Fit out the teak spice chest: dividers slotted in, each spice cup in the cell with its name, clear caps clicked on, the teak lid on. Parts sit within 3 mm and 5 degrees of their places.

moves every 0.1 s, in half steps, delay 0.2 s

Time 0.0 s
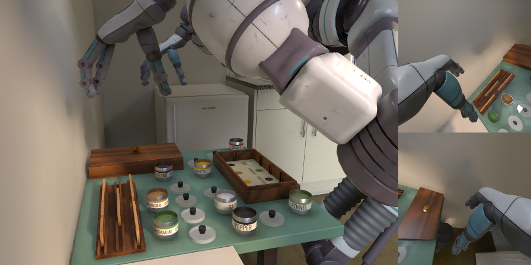C516 R468539550501600500401501512119t521486652i530630654m506630655e542520646 L465526412501600500599499488119t521514652i530370654m506370654e561535347

hold
B496499504
B486496515
B472492529
B459489541
B449486551
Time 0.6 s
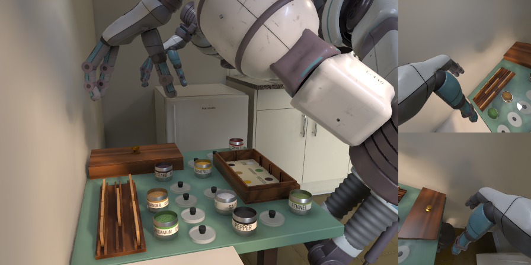C516 R469540546501600500400501509119t521486652i530630654m506630655e542520645 L470527408502600500600498491119t521513652i530370654m506370654e566535346

B444484557
B442482560
B444483557
B450485552
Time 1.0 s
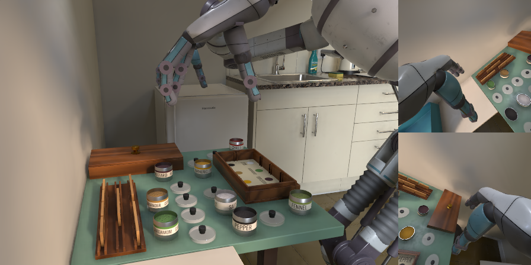C516 R488539525501600501400501493119t521486652i530630654m506630655e542520635 L511525388501600500600499507119t521514652i530370654m506370654e611535343

B459488542
B471492531
B485496517
hold
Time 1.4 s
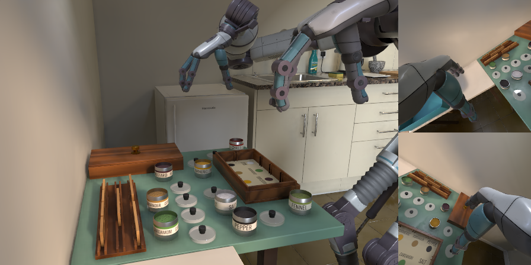C516 R508538509500600501402500478119t521486652i530630654m506630655e545520625 L550525378500600500598500522119t521514652i530370654m506370654e658535347

hold
hold
hold
hold
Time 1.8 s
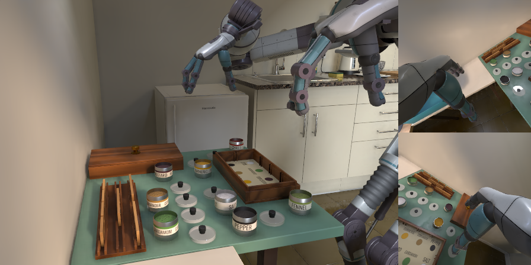C516 R508540507501600501403501477119t521486652i530630654m506630655e545520623 L553526376501600500597499523119t521514652i530370654m506370654e667535349

hold
hold
hold
hold
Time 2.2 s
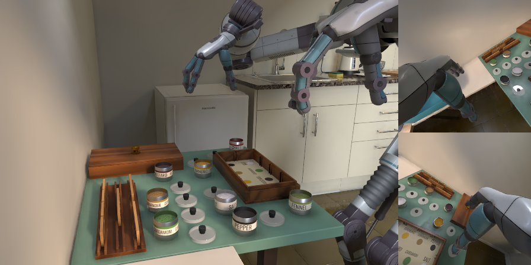C516 R509539507500600501403500477119t521486652i530630654m506630655e545520623 L554525376501600500597499523119t521514652i530370654m506370654e666535349

hold
hold
Li501500500
Li502500500m502500500
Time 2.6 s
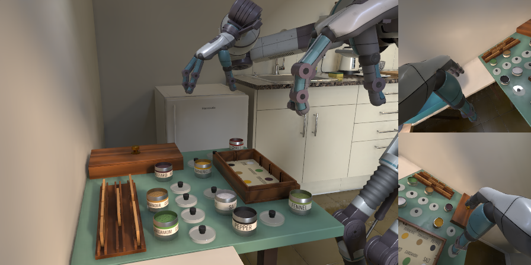C516 R509539507501600501403501477119t521486652i530630654m506630655e545520623 L553526376501600500597499523119t521514652i530370654m506370654e666535349

Li503500500m503500500
hold
hold
hold
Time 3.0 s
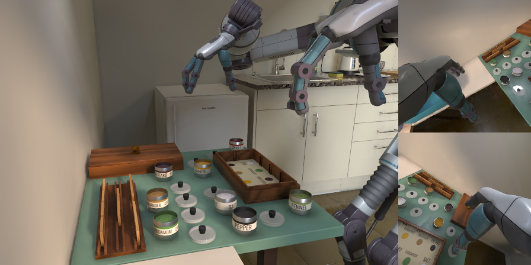C516 R509539507501600501403501477119t521486652i530630654m506630655e545520623 L553526376501600500597499523119t521514652i532371654m508370654e666535349

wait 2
R492500528500496500500 L478510510t500497501i501506501m500503500
R485500558500492500500 L456520521t500494501i501510501m500507500
R477500588500488500500 L439528533t500491501i500511500m500510500
R472500604498486500500 L431530535t500490501i500510500m500511500
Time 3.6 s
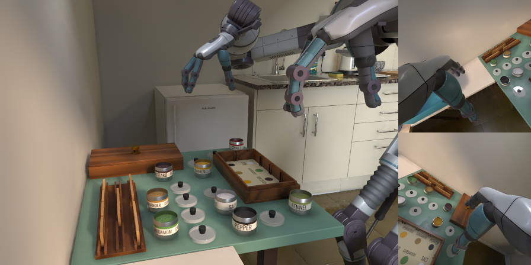C516 R508539511500600501403501475119t521486652i530630654m506630655e546519625 L550527377501600500597499523119t521512652i534375655m509372654e665536349

R470500612498486500500e582468603 L429532535500500502500t500490500i500510500m500511500
R470500610498486500500e586462599 L431532533t500489500i500510500m500510500
R472498608498484500500 L431532533t500490500i500510500m500510500
R472500608500484500500 L429532533498500502500t500490500i500510500m500510500
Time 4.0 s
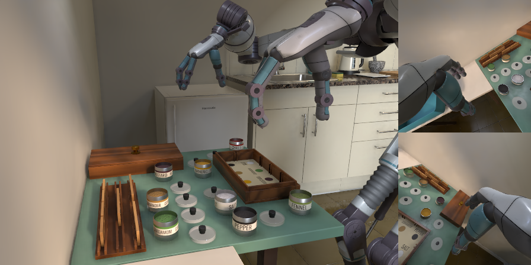C516 R502539533500600501407501464119t521486652i530630654m506630655e561515645 L536534385501600501597499523091t522499654i534389655m509386654e651541353

R470500610500486500500 L429532535t500490500i500511500m500511500
R468500610498486500500 L429532535t500490500i500511500m500511500
R470500608498486500500 L431532533t500491500i500511500m500511500
R472500602498486500500 L431532533500500504500t500491500i500511500m500511500
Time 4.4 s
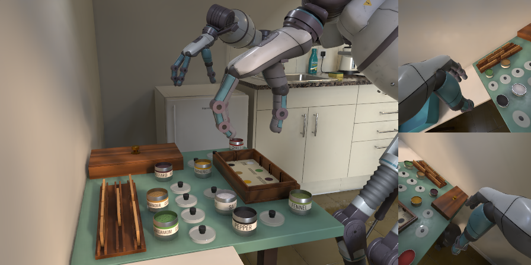C516 R496539556500600501411501454119t521486652i530630654m506630655e579507661 L520541392501600500597499523065t522486653i534403655m509399654e637546359

R479500582500490500500 L431532533t500491500i500511500m500511500
R483500558500494500500 L431534533t500490500i500511500m501511500
R492500530500496500500 L429534533t500490500i500505500m501511500
L430534531t500489500i500505500m500505500
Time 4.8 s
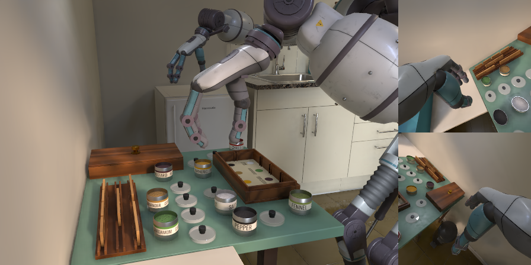C516 R491539576500600500416500445119t521486652i530630654m506630655e592501670 L505548399500600500597500523040t522475654i534417655m509413655e624550367

L430532531t500494500i500501500
R500500498 L431532533t500493498i499506499m499505499
L431534533498500504500t500499500i500501500m500502500
L429532533t500499500i500501500
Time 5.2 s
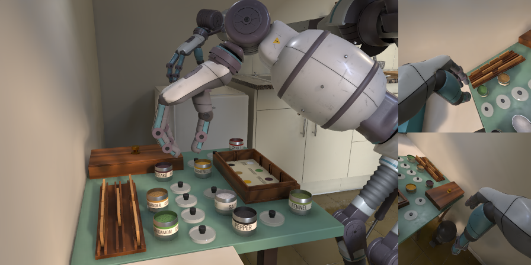C516 R490539578500600500417500444119t521486652i530630654m506630655e594500671 L490555406500600500597500523022t522464654i534422655m509421655e612553375

L431532533t501490498i500504499m500503499
L431532533t500499500i500499500m501500500
L431534533t499501500m500499500
L429534533t499504501m500498501
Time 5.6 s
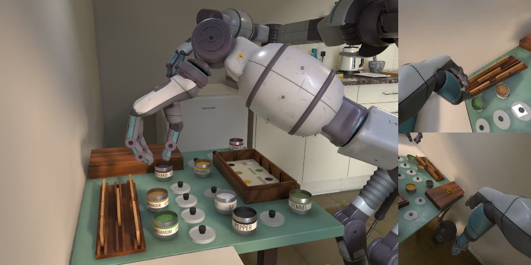C516 R490539578500600500417500444119t521486652i530630654m506630655e593500671 L475562414499600499597501523012t522458652i533426654m509425654e601554385

L430532531500498504500
L432532531
L434534531
L434538531
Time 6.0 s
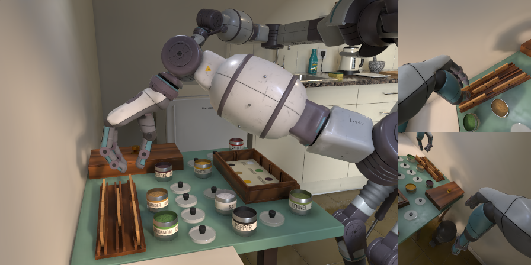C516 R490539578500600500417500444119t521486652i530630654m506630655e593500671 L459569421498600499597502524018t521461653i533423655m509423655e591553395

L438546529
L446554525500500504500e473494540
L464562517e488504528
L480560506
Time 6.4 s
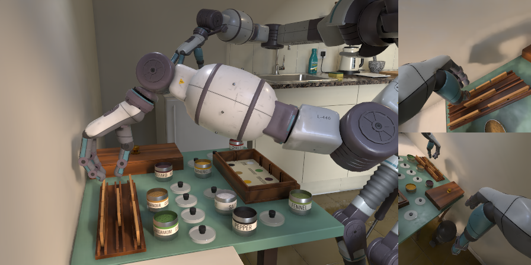C516 R490539578500600500417500444119t521486652i530630654m506630655e593500671 L445578428498600500597502524018t521461653i533423655m509423655e581551407

L494548500
L500524498
L502510500
hold
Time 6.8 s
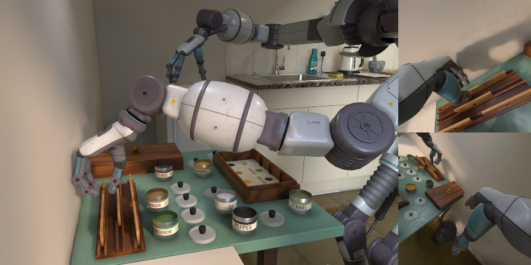C516 R490539578500600500417500444119t521486652i530630654m506630655e593500671 L441589430497600499597503524018t521461653i533423655m509423655e579552412

hold
hold
L494508492500500496500
L492518486500502494500
L494530490500502496500
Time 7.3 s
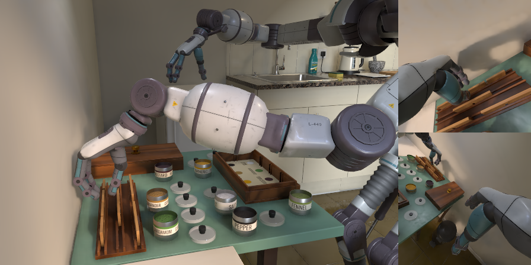C516 R490539578500600500417500444119t521486652i530630654m506630655e593500671 L442590430497600499597503524018t521461653i533423655m509423655e580553412

L498538498500500498500t500498500i500502500m500502500
L500530500t500495500i500505500m500505500
L500518500m500506500
Lt500496500i500505500m500506500
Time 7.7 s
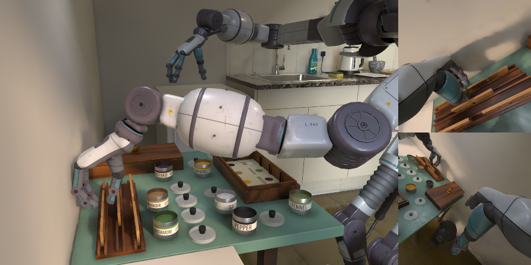C516 R490539578500600500417500444119t521486652i530630654m506630655e593500671 L441596428500600499597500524017t521461653i533424655m509424655e579552414

Lt500496500i500505500m500506500
Lt500496500i500505500m500506500
Lt500501500i500506500m500501499
Lt500494498i499503499m500503498
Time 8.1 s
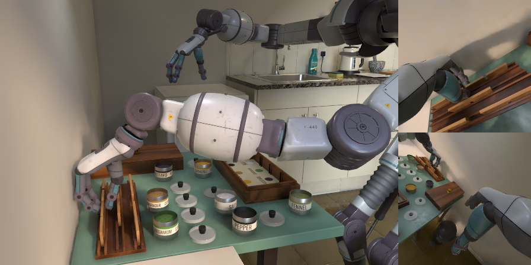C516 R490539578500600500417500444119t521486652i530630654m506630655e593500671 L441598428500600499597500524005t522456653i533430655m509431655e579553414

Lt501487495i499504497m499506496
Lt502480493i498506496m499508496
L500500500t502482494i499507497
L500498500i498508497
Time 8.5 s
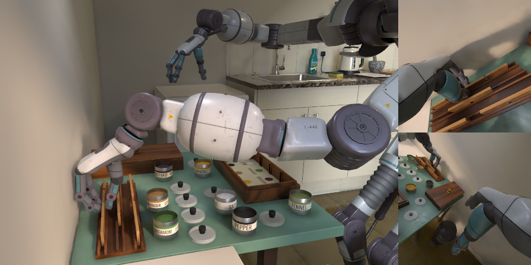C516 R490539578500600500417500444119t521486652i530630654m506630655e593500671 L441598428500600499597500524001t521454653i533433655m509433654e579553414

L500484500
L500466500m499509496
L508444504
L520434512
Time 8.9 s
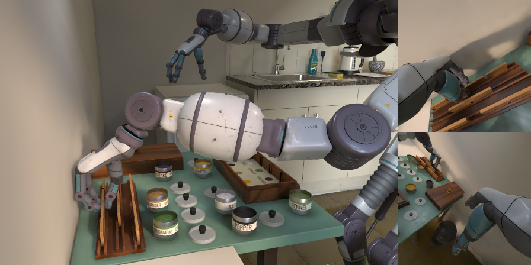C516 R490539578500600500417500444119t521486652i530630654m506630655e593500671 L441597428500600499597500524001t522453653i533432654m509432654e579553414

L548446527e522512470
L575468541e541532465
L589490547502500498500e550544469
L591496549e550544477
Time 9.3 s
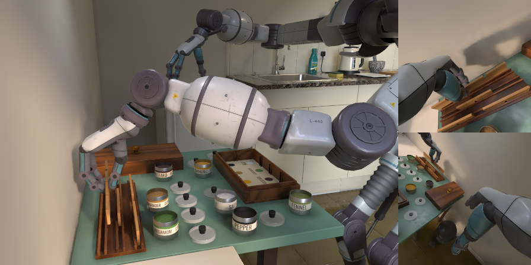C516 R490539578500600500417500444119t521486652i530630654m506630655e593500671 L446584431499600499597501524001t522453653i533432654m509433654e581552410

L591500551e550542481
L591502551e548538485
L591502551502500498500e546536487
L593502549e544534489
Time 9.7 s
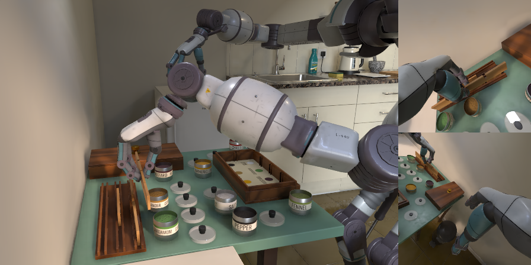C516 R490539578500600500417500444119t521486652i530630654m506630655e593500671 L465583441499600500597501524001t522453653i533432654m509433654e592562404

L593502551e542532493
L591502551
L591502551
L591502551502502496500
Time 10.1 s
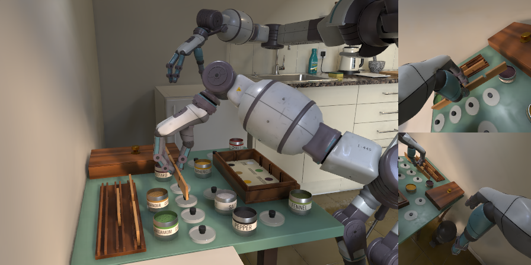C516 R490539578500600500417500444119t521486652i530630654m506630655e593500671 L485583452498600501597502524001t522453653i533432654m509433654e603570401

L591502551e534526501
L591502551502500498500e534524503
L593502551e532524506
L593502551e530524508
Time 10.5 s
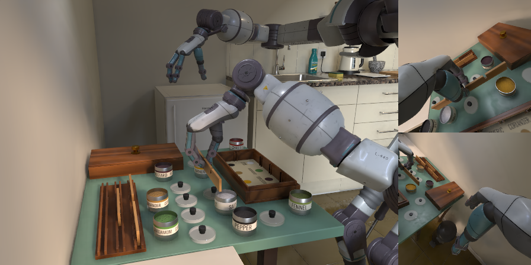C516 R490539578500600500417500444119t521486652i530630654m506630655e593500671 L505583463499600502597501523001t522453653i533432654m509433654e612577401

L591504551t501484494i499508497
L589504549
L577508543
L561512535
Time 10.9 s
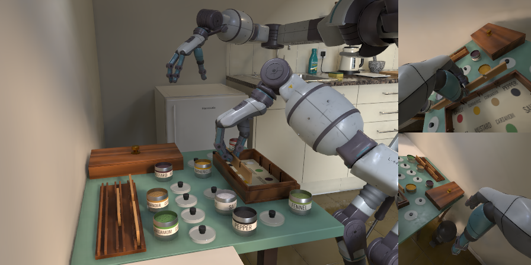C516 R490539578500600500417500444119t521486652i530630654m506630655e593500671 L525583474498600502597501524001t522453653i533432654m509433654e619582402

L536514523
L514512508502500498500e508502498
L502508502
hold
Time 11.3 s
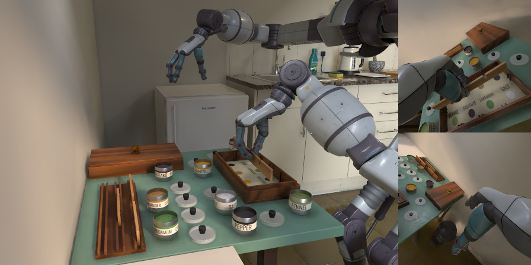C516 R490539578500600500417500444119t521486652i530630654m506630655e593500671 L539585481499600502597501524001t522453652i533432654m509433654e624587405

hold
hold
hold
L500502502496502504500
L502504506492504508500
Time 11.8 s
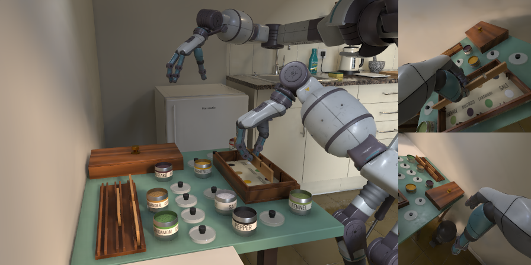C516 R490539578500600500417500444119t521486652i530630654m506630655e593500671 L539586481499600503597500523001t522453652i533432654m509433654e625586404

L502508504
L500510502500502504500
L500508496500500502500
L502506494498500500500
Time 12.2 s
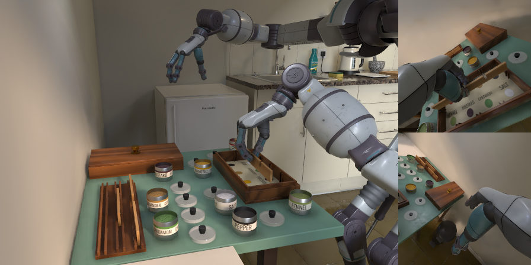C516 R490539578500600500417500444119t521486652i530630654m506630655e593500671 L539587482496600499598504522001t522453652i533432654m509433654e625586404

L500506498
L500508500496500498500
L500508502
L502506502498500500500
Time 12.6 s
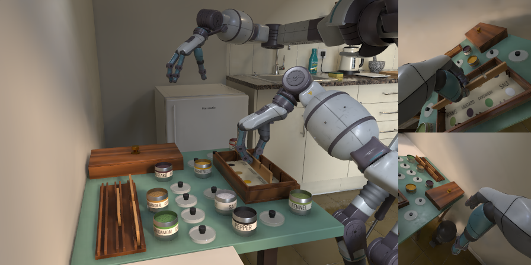C516 R490539578500600500417500444119t521486652i530630654m506630655e593500671 L539589482495600499598505521001t522453652i533432654m509433654e626587403

hold
L502504500
L502506500
hold
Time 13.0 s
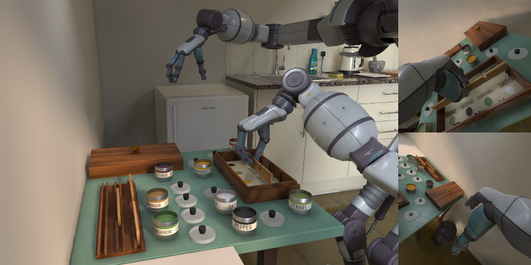C516 R490539578500600500417500444119t521486652i530630654m506630655e593500671 L539590482496600497598505521001t522453652i533432654m509433654e626587404

L502502500
L502502500
Lt500484494
L500504500
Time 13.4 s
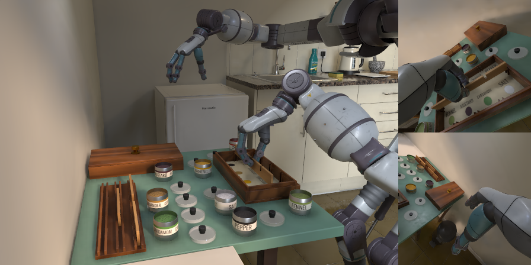C516 R490539578500600500417500444119t521486652i530630654m506630655e593500671 L540591482496600497598505521001t522453652i533432654m509433654e627587404

L498504500
L498504500
hold
hold
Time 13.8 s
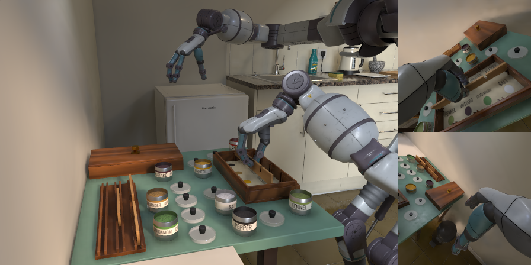C516 R490539578500600500417500444119t521486652i530630654m506630655e593500671 L540591482496600497598505521001t522453652i533432654m509433654e627587404

hold
L500508500502500500500
L500518498504500500500
L500524498
L500524500t500488496i499506498m500506497
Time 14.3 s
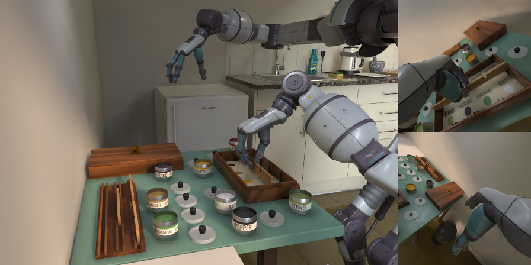C516 R490539578500600500417500444119t521486652i530630654m506630655e593500671 L539592482496600497598505521001t521453652i533432654m509433654e628587403

L500520500t500496499i500502499m500502499
L500514500t500501500i500499500m500499500
hold
Li500499500m500499500
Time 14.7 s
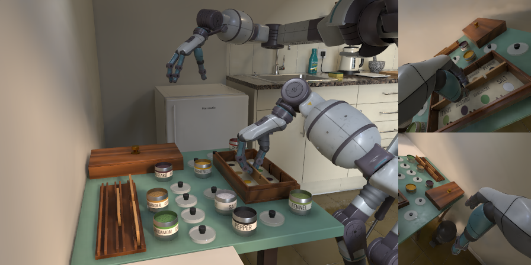C516 R490539578500600500417500444119t521486652i530630654m506630655e593500671 L539597482496600499598504521002t522454653i534432654m509432654e631589403

L500502498t500501500i500499500m500499500
Lt500503500i500497500m500497500
Lt500506500i500494500m500493500
Li500494500
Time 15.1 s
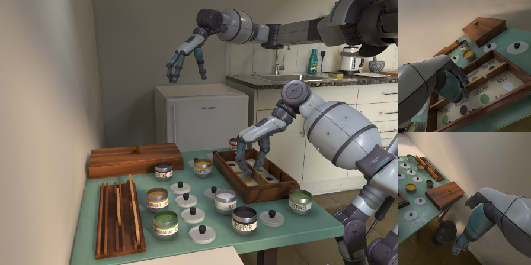C516 R490539578500600500417500444119t521486652i530630654m506630655e593500671 L539598482496600499598504521005t521456653i534430654m509431655e632589403

Lt500503500
hold
L500496500e496494494
L500474500e484492496
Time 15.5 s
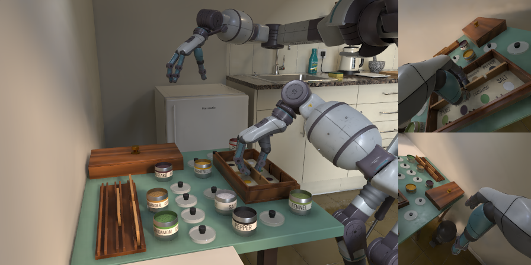C516 R490539578500600500417500444119t521486652i530630654m506630655e593500671 L539598482496600499598504521017t521461653i534424654m509424655e632589403

L496448500e470490502
L478432496e452484507
L452432489e440476509
L424454483e438474509
